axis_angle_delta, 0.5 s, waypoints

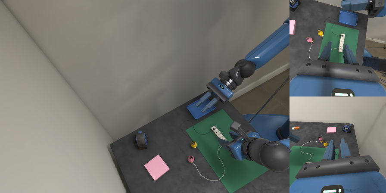R 467 -153 135, 93 18 -32, 24 -96 17, 22. L 449 1 126, 9 -62 -78, -99 -13 -1, 40. Camera 718 204 911, -7 -55 -83, -91 38 -17

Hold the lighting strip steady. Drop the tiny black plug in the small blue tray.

right position: -4.3 5.5 -6.4; rotation: 0.22 0.90 -0.38 24.9
left position: -2.2 -2.7 -5.9; rotation: -0.99 -0.07 -0.13 11.2
